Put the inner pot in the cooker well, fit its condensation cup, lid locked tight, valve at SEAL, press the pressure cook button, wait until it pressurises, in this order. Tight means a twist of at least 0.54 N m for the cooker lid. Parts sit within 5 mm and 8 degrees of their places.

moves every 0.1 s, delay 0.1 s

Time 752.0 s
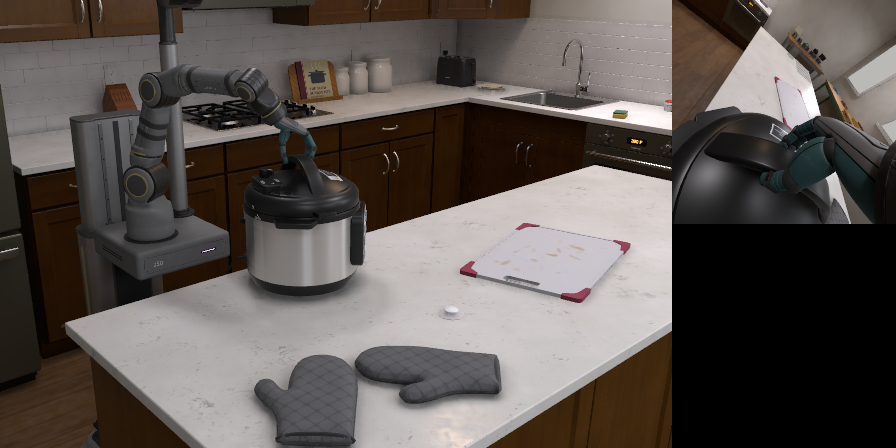C519 R476613691500600500596500526039t515514605i517564606m503566605e386575725

R508498477500486500500t498493499i500506499m500504500
R504499485500491499500t499499500i501500500
Rt500501500i500497500m500498500
R500500497m500499500
hold
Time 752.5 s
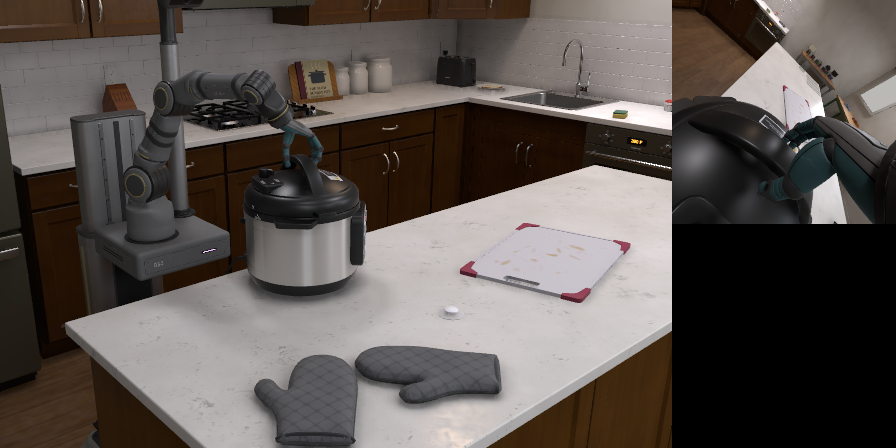C519 R479613683500600500591500540053t512506604i518572605m503572605e396580718

R500499499500500500500
hold
hold
R499500499t500503500i500497500m500497500
Rt500506500i500495500m500495500
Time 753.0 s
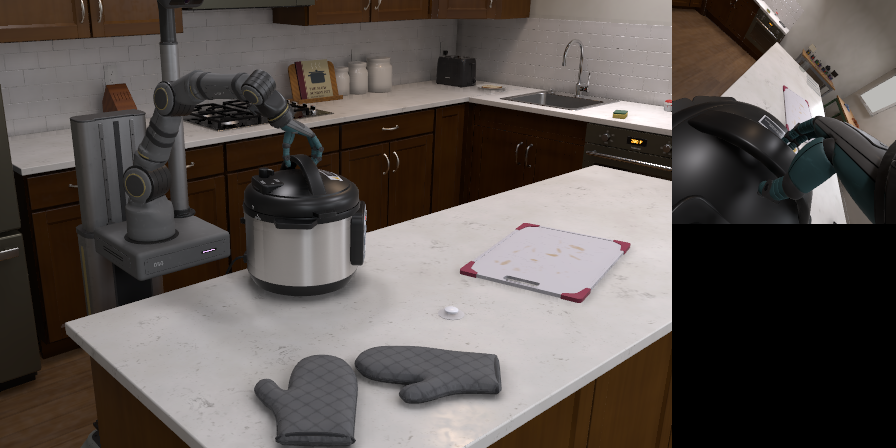C519 R479612683500600500591500540053t512506604i517571605m503572605e397580718

Ri500495500m500495500
Rt500505500i500495500m500495500
Rt500504500i500495500m500495500
Rt500504500i500495500m500495500
Rt500504500i500495500m500495500
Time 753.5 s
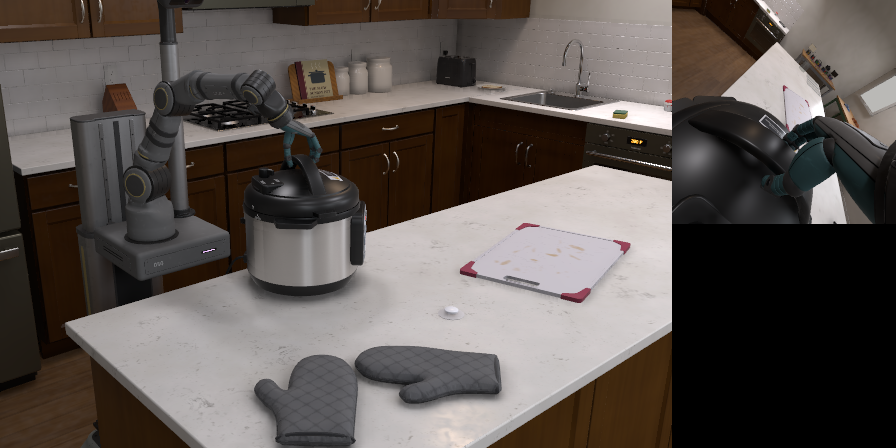C519 R479612683500600500591500540038t512513604i517564605m503565605e397580718

Rt500504500i500501500m500500499
Rt500499500i501500500m500499500
Rt501508499i500494499m500497499
Rt501516497i500487498m500493499
Rt502523494i499484496m500491497
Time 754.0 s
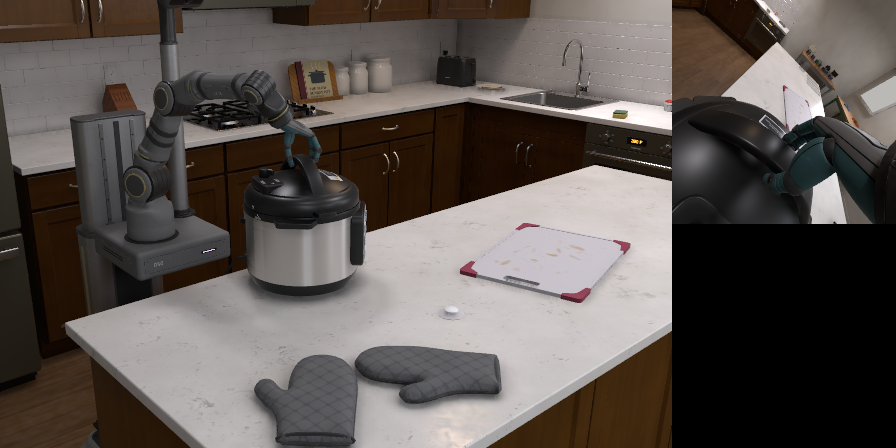C519 R479613683500600500591500540034t513516604i518563605m503563605e397580718

hold
Rt502523493i499485496m500490497
Rt502522494
hold
Rm501491498
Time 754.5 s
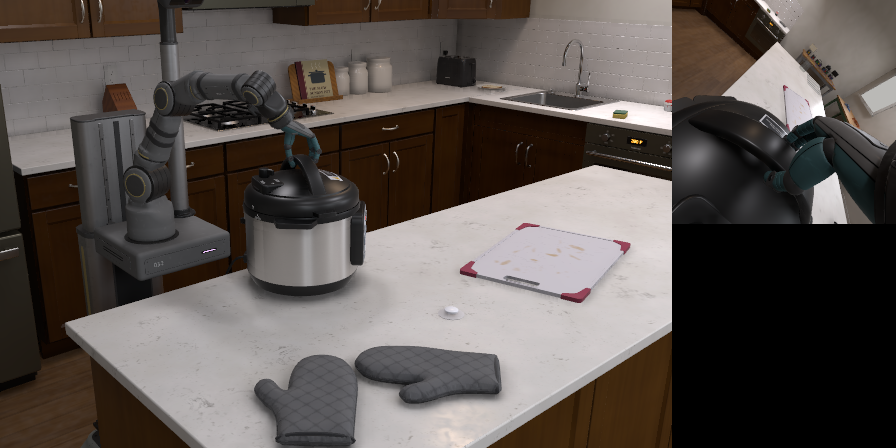C519 R479613683500600500591500541031t513518604i517561605m503561605e397580718

hold
hold
hold
R499496499
hold
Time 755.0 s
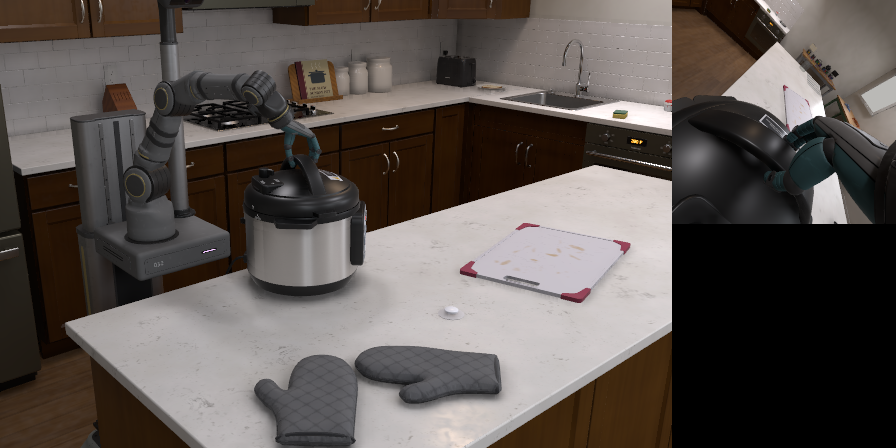C519 R479613683500600500591500541030t513518604i517561605m504561605e397580718

hold
R499496499
hold
hold
R499495499500496500500
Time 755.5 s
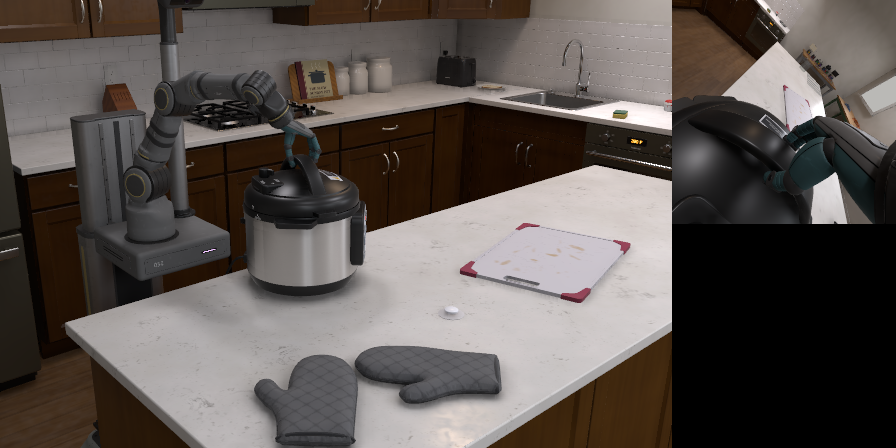C519 R479613683500600500591500541031t513518604i517561605m504561606e397580718

R499494499500492500500
R498493499500489499500
R498493499500489499500
R498492500500489499500t499523493m500492497
R498491500501491500500
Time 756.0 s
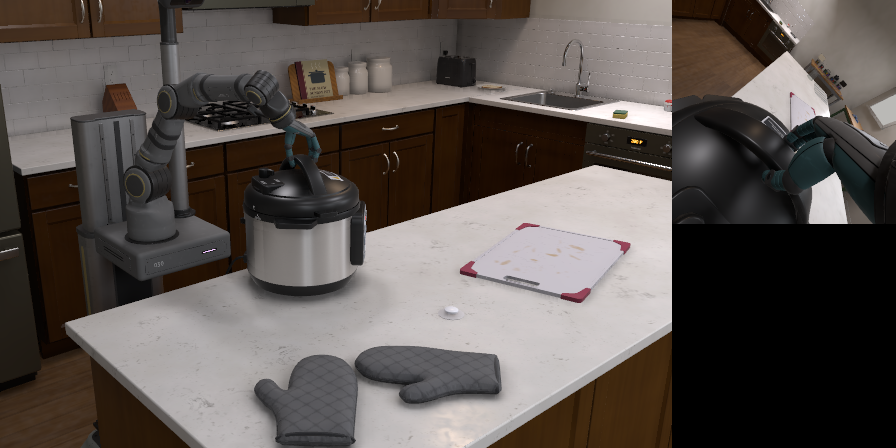C519 R479612683500600500586500551031t515517604i517561605m504561606e399582716

R499494500501493500500
hold
hold
hold
R498493500
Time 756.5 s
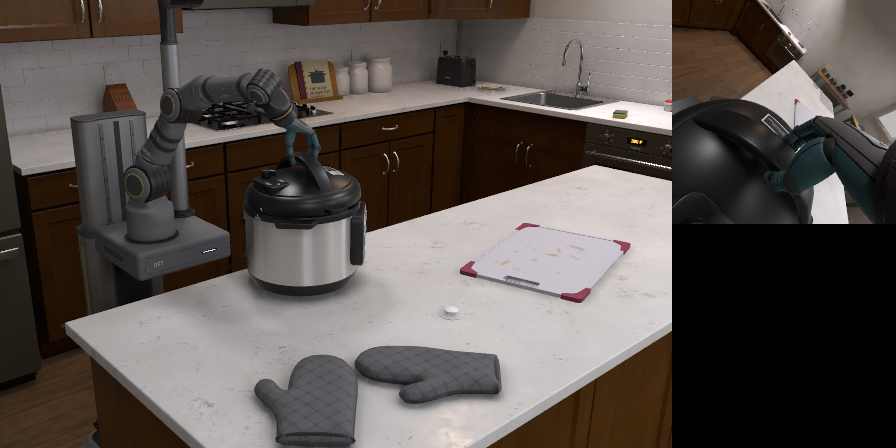C519 R479611683500600500582500557031t513517604i517561605m504560605e401584714

R498488500t499522493
R498482500
R499479500500501500500
R499477500500502500500
R499473500
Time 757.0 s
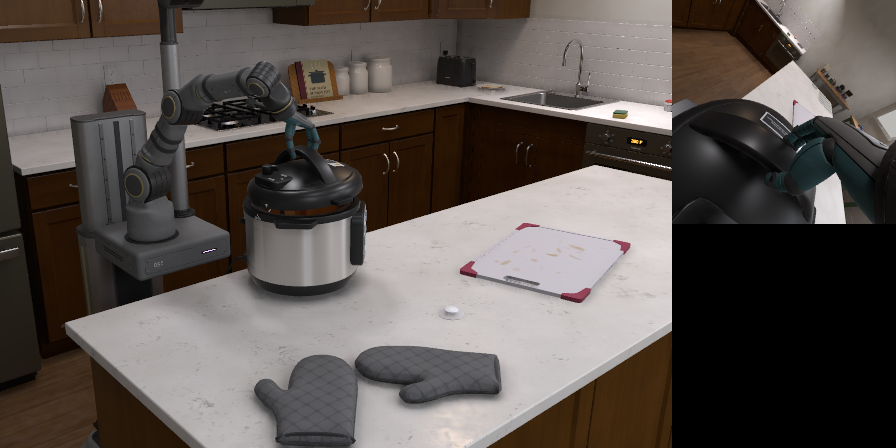C519 R479606683500600500582500557030t510518604i517560605m504560605e402585713

R498475500t504522494i500486497
R498479500500501500500
R498488501500501500500
hold
R498496500
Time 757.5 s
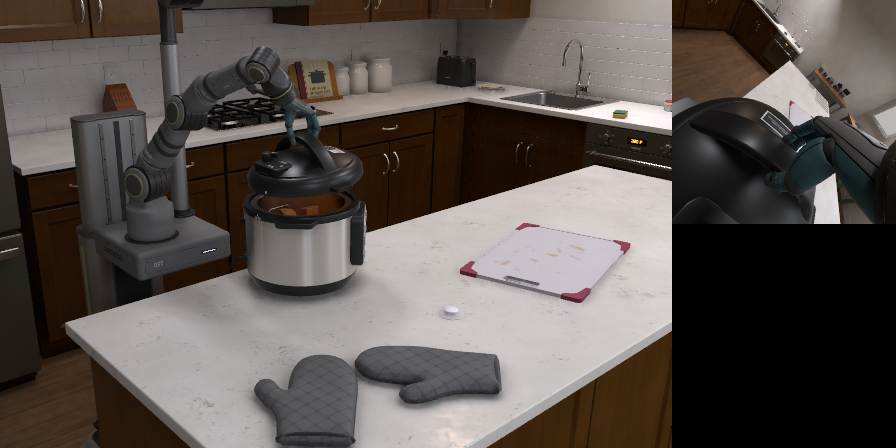C519 R479599683500600500583500555029t511518604i518560605m504559605e405588710

hold
hold
R498498500
R498499500499501501500
R498501500498502502500t504523493
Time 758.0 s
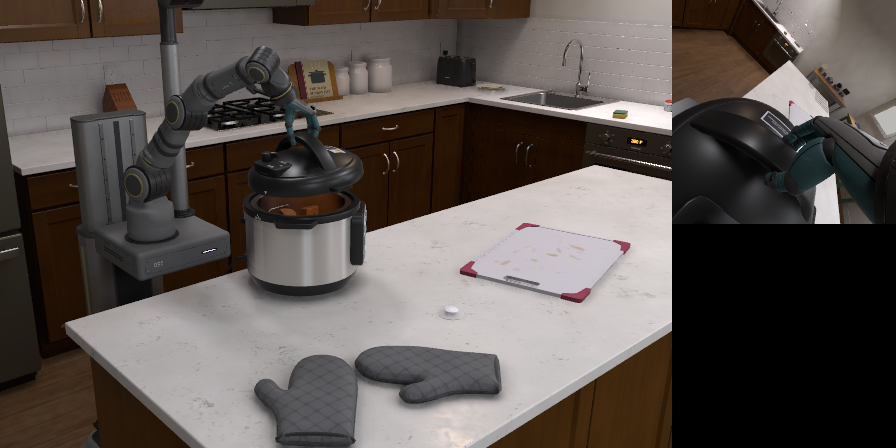C519 R479599683500600500583500555029t511518604i518560605m504559605e405588710

R499503501498502504500
R499505501498502505500
R499507501497503505500
R499507501497503505500
R498506501497503505500
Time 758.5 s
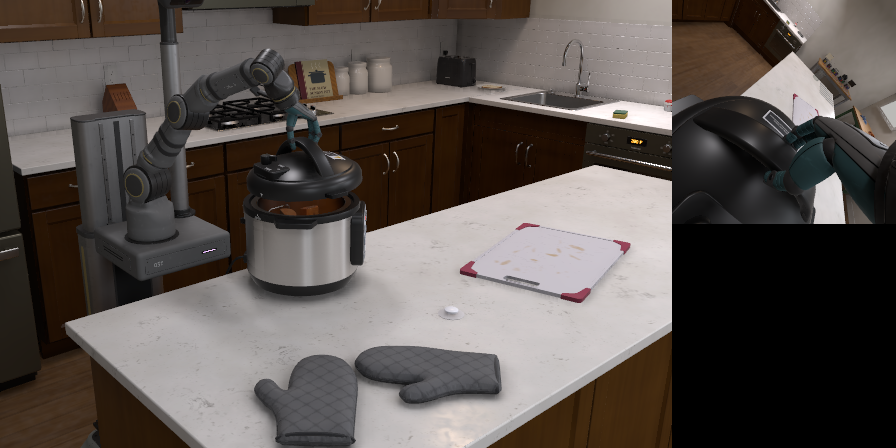C519 R479603683493600497585507552028t512518604i518560605m504559605e406588711

R499503501
R499502500499502502500
R499500500499501501500t502520494m499496499
R498498500
hold
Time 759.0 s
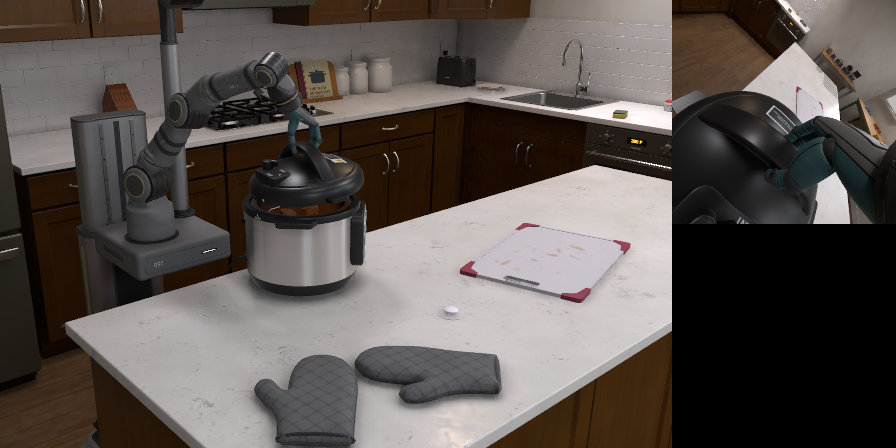C519 R480605683489599495586512549024t513521604i518559605m503556604e406587712

hold
hold
hold
R497497501i500486496m501499500
R497498501
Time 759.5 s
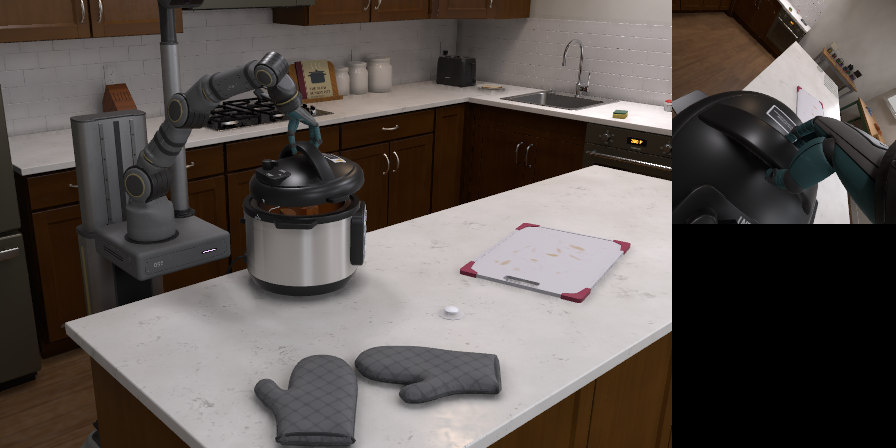C519 R479605683489599494586513549023t512521604i518559605m503556604e406587713

hold
hold
Ri499488497m500498499
R498496500
hold
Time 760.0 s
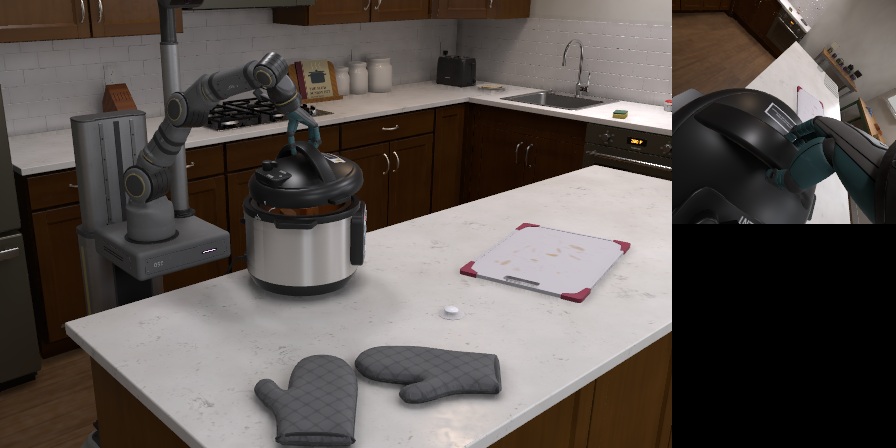C519 R479606683489599494586513549023t512521604i519558604m504556604e405586713

hold
R497497499
R496499498501501500500
R495500496
R495500495500502500500
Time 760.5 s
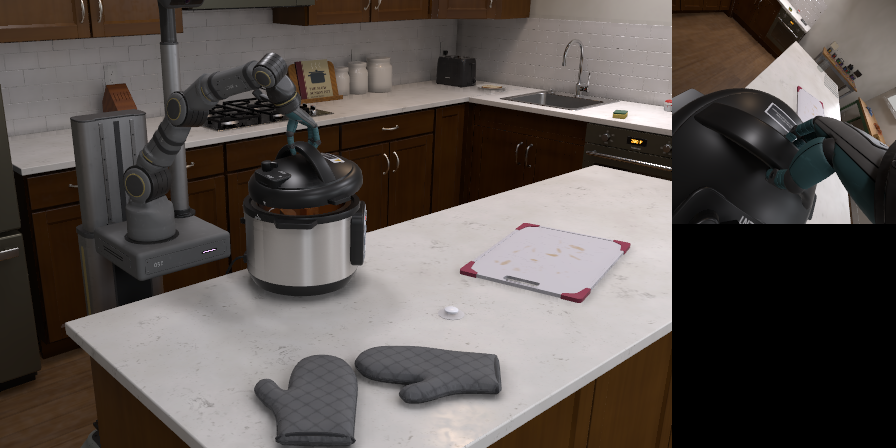C519 R479606683489599495586512549023t512521604i519558604m504556604e405586713

R495500495500502500500t504519494
R495500496500502500500
R494500496500502500500
R495499496
R496498497
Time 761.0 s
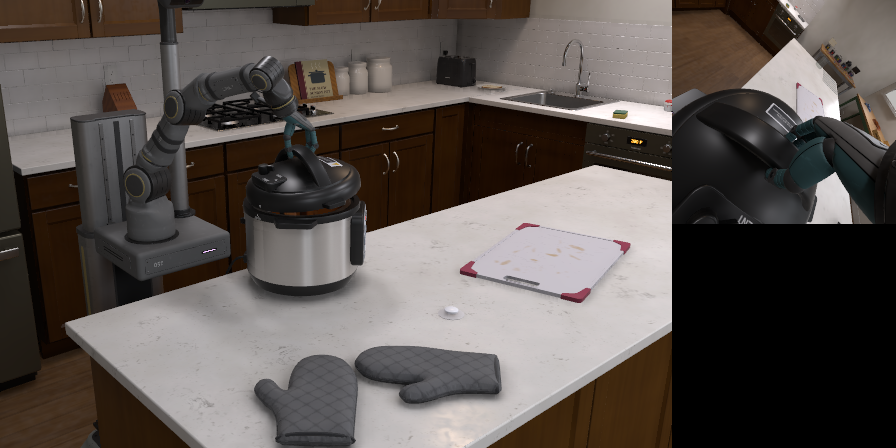C519 R477608681488599495588513547023t513521604i519558604m504556604e403585714

R498497499500501499500
R498497500
hold
hold
hold
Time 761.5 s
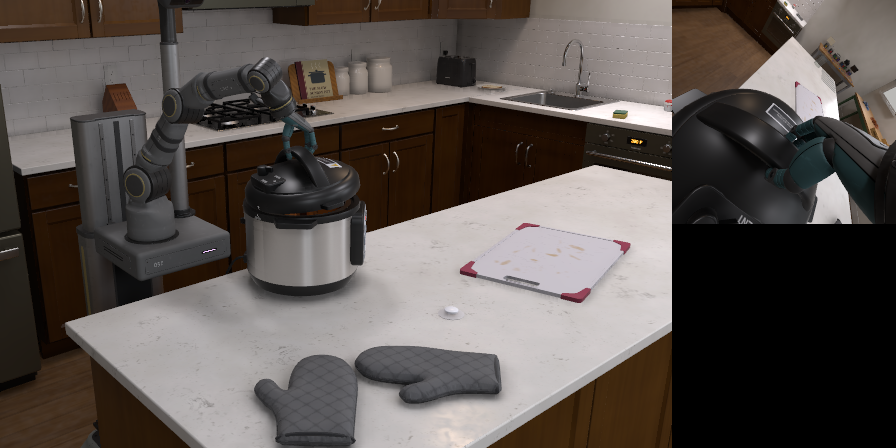C519 R477608681489599495588512546023t513521604i519558604m504556604e402584714

R498497500
R496499500i498488497m500499500e500499504
R496500500
R496501500
R499501501
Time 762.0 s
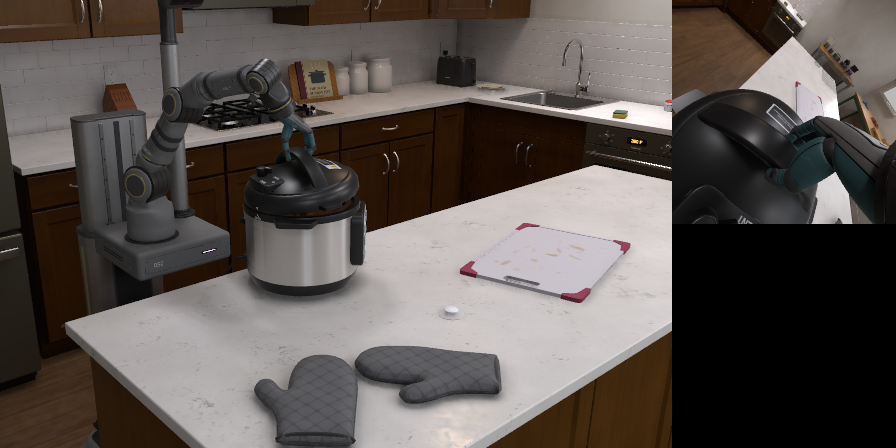C519 R476609681489599495588512546023t513522604i518558604m504556604e402584715

R500502502
R502502503
R502503503
R502503503
R502503503
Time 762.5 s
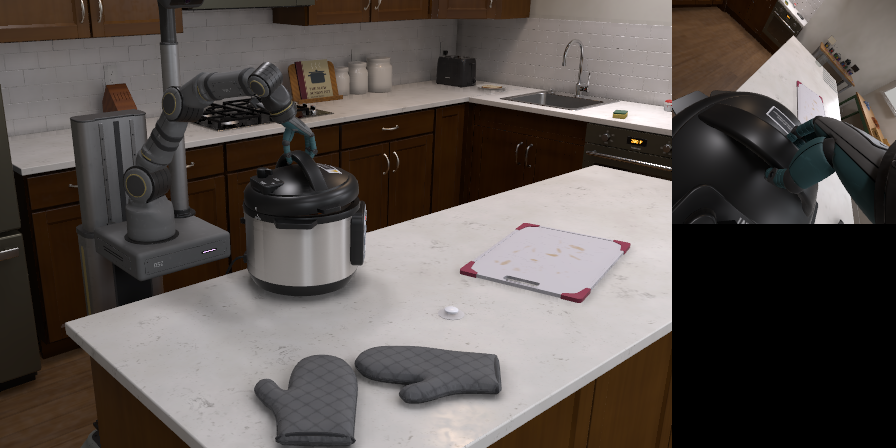C519 R477611682488599495588513546023t513522604i518559605m504556604e402583716

R502502503
R502502502
R501501501
R500500500
R499499500
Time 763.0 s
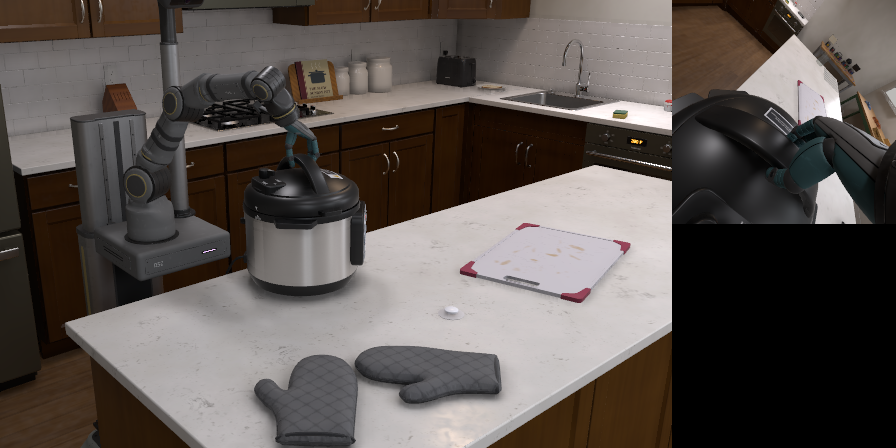C519 R478614683488599495588513546023t513522604i518559605m504556604e402583717

hold
Ri500485496
hold
hold
R498499500
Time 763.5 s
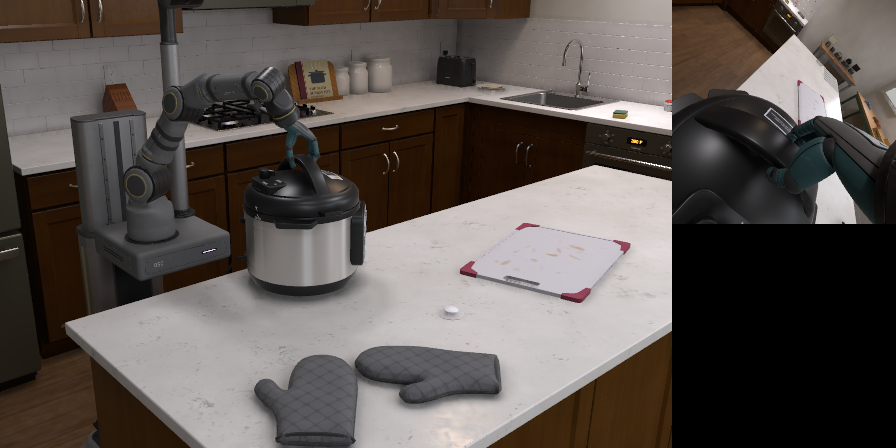C519 R478614683488599495588513546023t513523603i518560605m504557604e402583717

R498501500
R498502500501502499500
R498502500501504499500
R498502500501509500500
R498502500500513500500
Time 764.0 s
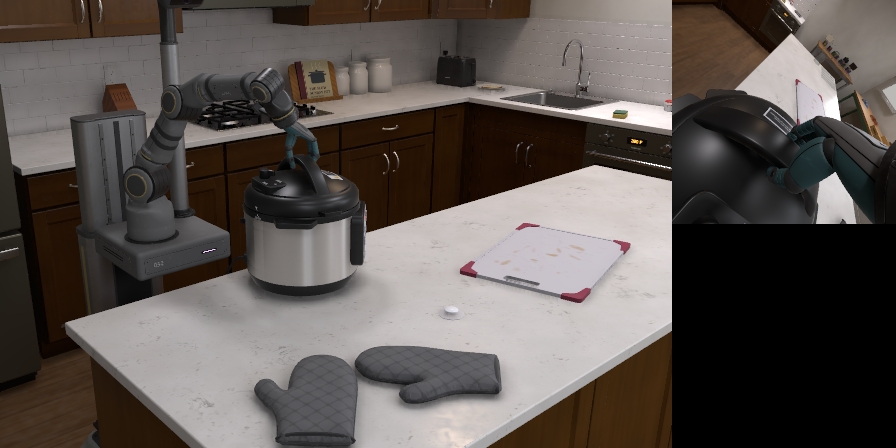C519 R478614683489599496590512543021t513524603i518558604m504556604e401583718

R499501500500516500500
R499501500500517500500
R499500499501516500500t505519494i498485496m500495499
R499500499500513500500
R499500499500509500500
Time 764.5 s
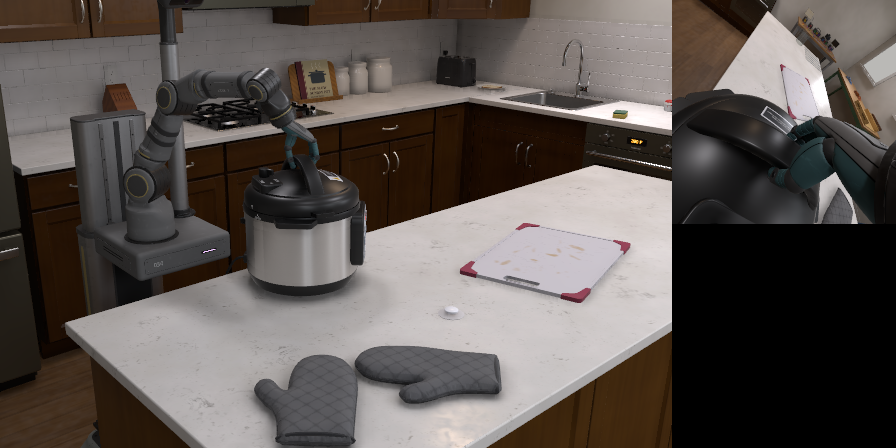C519 R478615683488599499597512522019t511524603i518557604m504555604e398580721

hold
hold
hold
R498500499500507500500
R498500499500514500500
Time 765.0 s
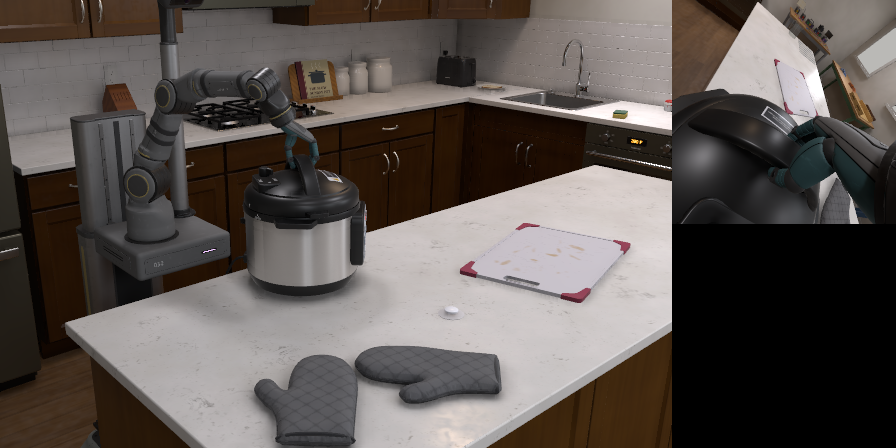C519 R478615683488599499598512516019t511524603i518557604m504555604e396579722

R499501499500520500500
R499501499500522500500t507519494
R499500498500523500500
R499500498500522500500
R499500498500521499500
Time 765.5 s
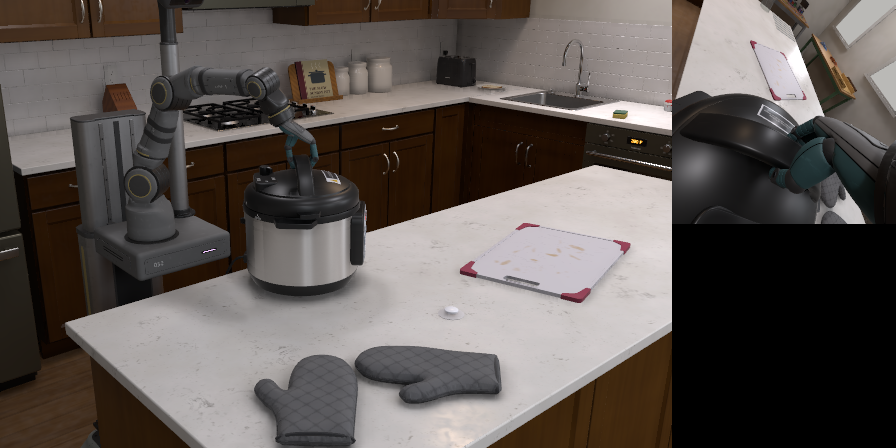C519 R478615684488599503599513489018t510525603i518556604m504555604e393578725

R499499498500519499500t509519494
R498499498500517499500
R498499498500515500500
hold
Rt511519494i499487497m499495499
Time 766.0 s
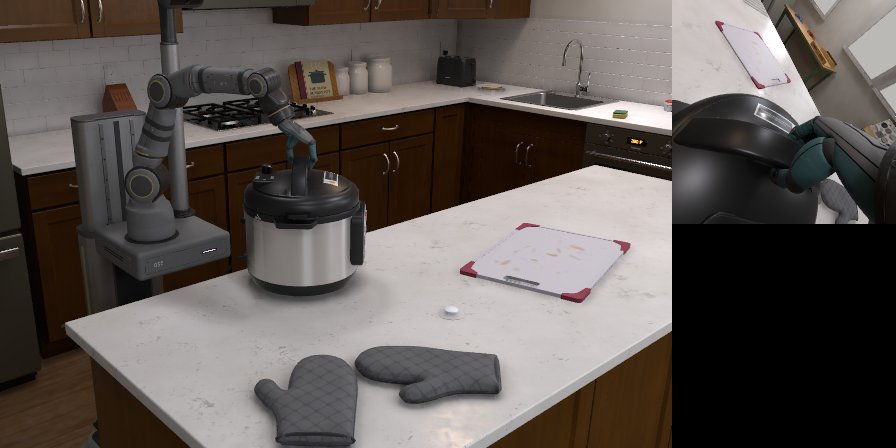C519 R478615684489599505593512465018t509525603i518555604m504556604e391577727

hold
hold
R498501498t506510497i499493498m500497499
Rt499500500i500499500m500499500
R498501498500502500500t500499500i500501500m500501500
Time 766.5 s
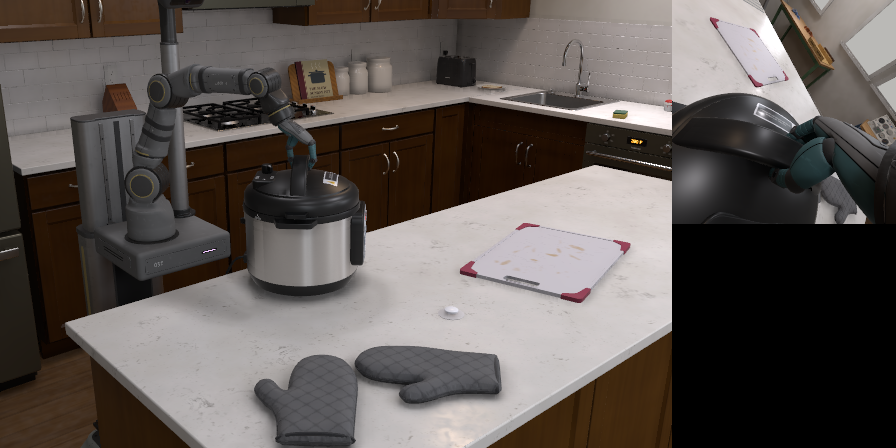C519 R478615684489599506592512464019t510525603i519556604m504556605e391577727

Rt500498500i500501500m500502500
Rt500498500i499501500m500502500
Rt500497500i499502500m500502500
Rt501490501i499510500m500509500
Rt502484501i499518500m500517499
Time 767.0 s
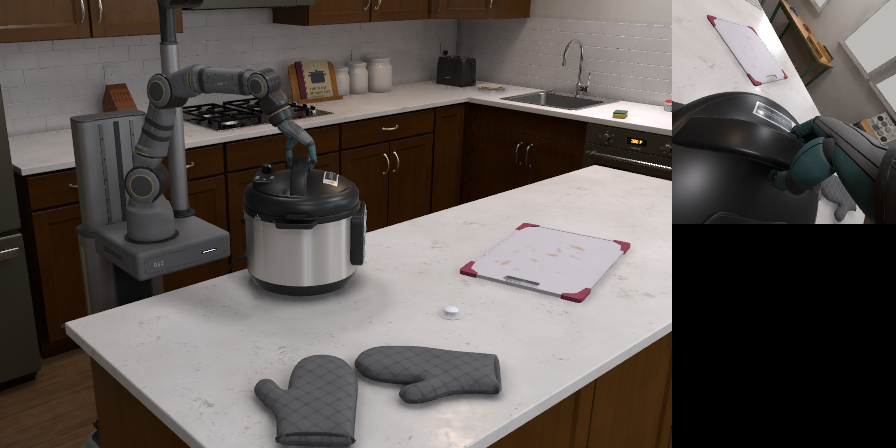C519 R478616684489599506592512462025t509522603i518560605m504560605e391577727

Rt503483501i499520500m500516500
Ri500510500m500510500
Ri500501500
hold
hold
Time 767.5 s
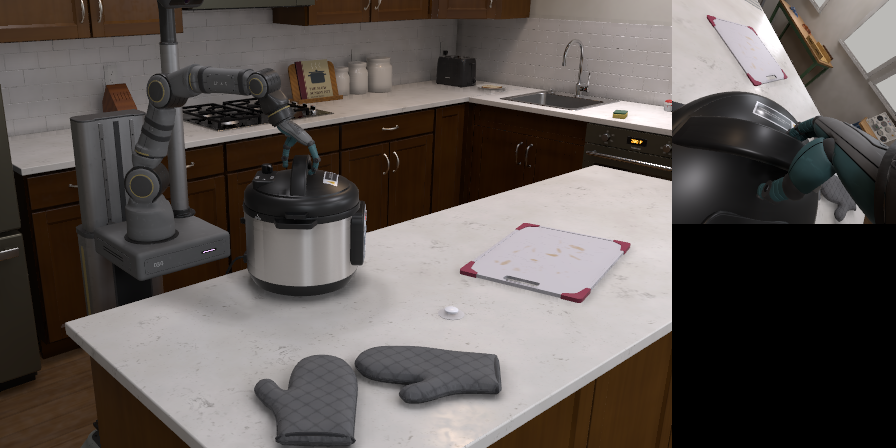C519 R478616684489599506592512462060t512504604i518577605m504576605e391577727

hold
R500499499500498499500
R500499499499493497500
R500499499499488496500
R500498498498484494500
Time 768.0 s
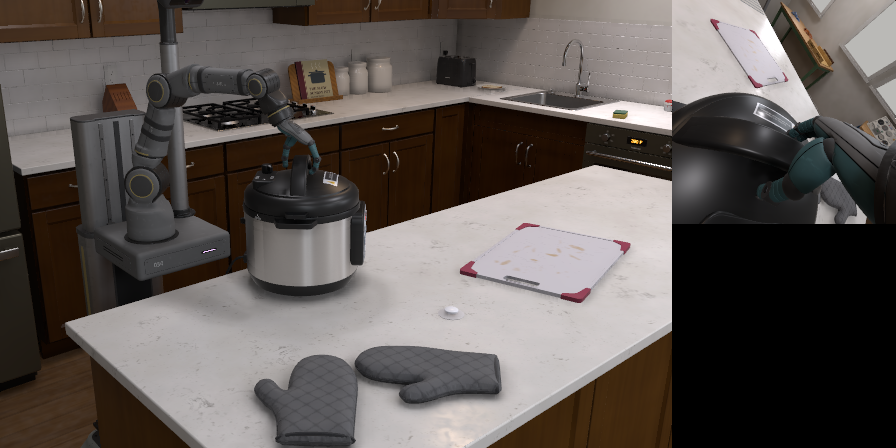C519 R478616684491599505593510466060t512503604i518575605m504576605e390576727

R500498498498483494500
R501498498498483493500
R501499498498486495500
R501499498499489496500
hold
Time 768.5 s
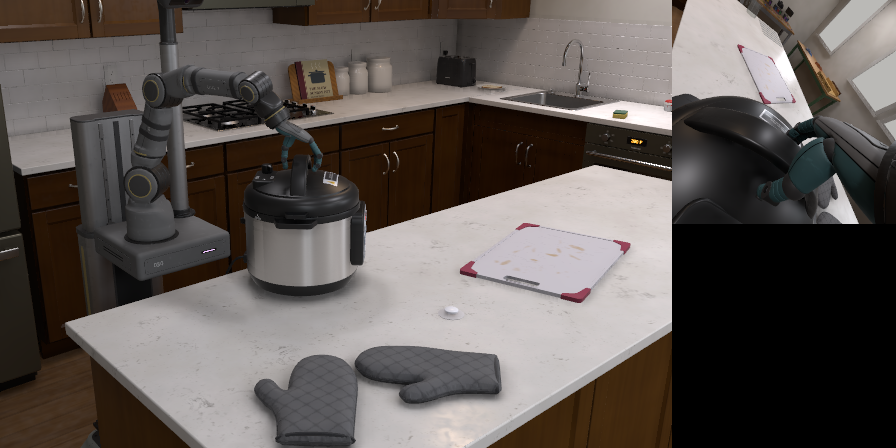C519 R479615683498600500599502489060t512503604i518575605m504576605e388576726

R499499499500497499500
R499500499
hold
hold
hold
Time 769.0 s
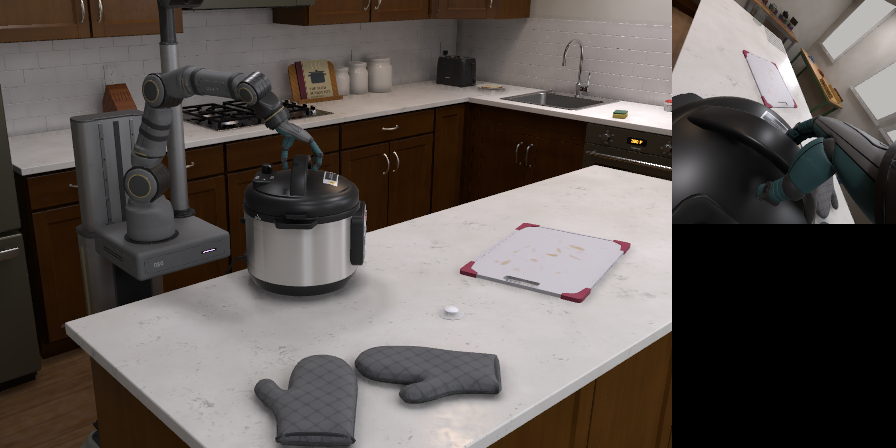C519 R479615683500600500600500493060t512503604i518575605m504576605e388576726

hold
R500500499
R501500498
hold
hold
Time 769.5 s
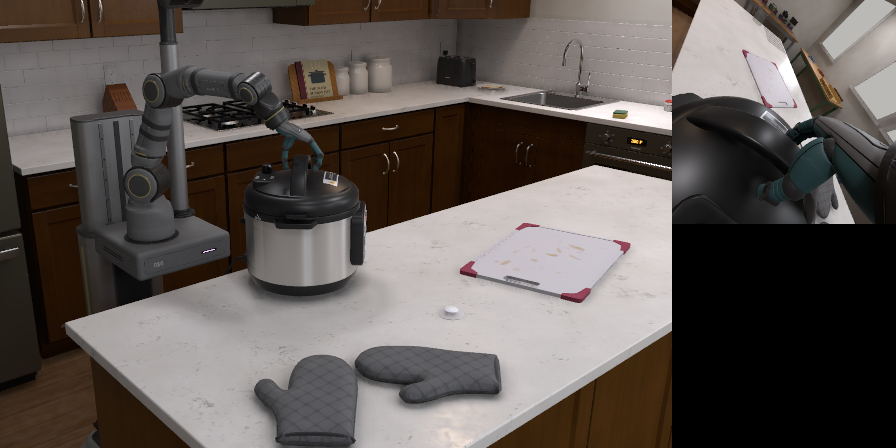C519 R479615683500600500600500493060t512503604i518575605m504576605e388576726

hold
hold
R501500510
R503500520
R504500529
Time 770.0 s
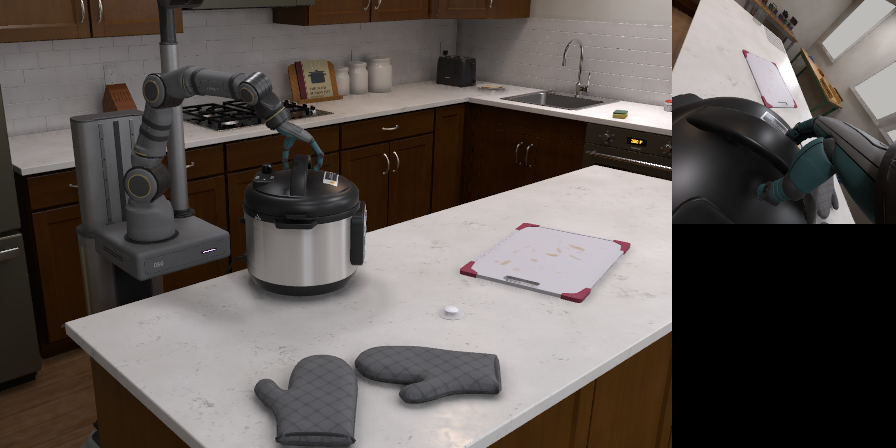C519 R479615684500600500600500493060t512503604i518575605m504576605e388576726

R505499530
R505500530
R504500528
R503500520
R501499510
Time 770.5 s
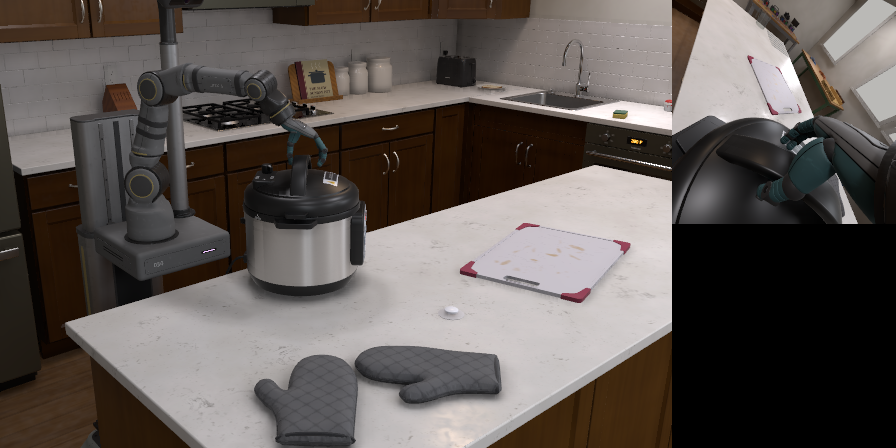C519 R481615697500600500600500493060t512503604i518575605m504576605e384575728

hold
hold
hold
R502500498
R506500498
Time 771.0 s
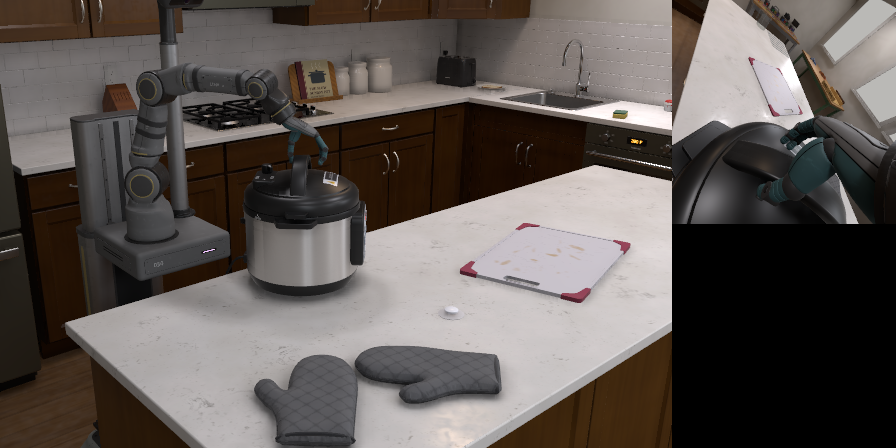C519 R482615699500600500600500493060t512503604i518575605m504576605e384575729

R508500498
R509500499
R509499499
R509500498
Rt501505501
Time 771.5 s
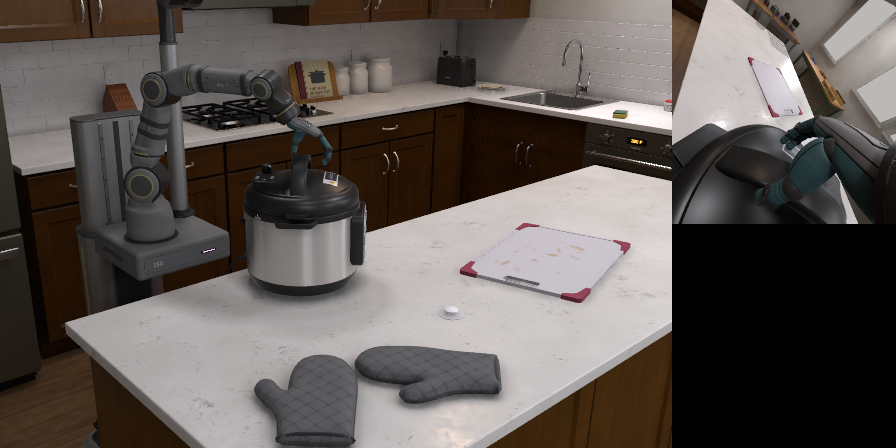C519 R484615699499600500600501493065t512498604i518575605m504576605e387575728

R506500499t501508501
Rt500509501
Rt500512501
Rt500513501
Rt500514501
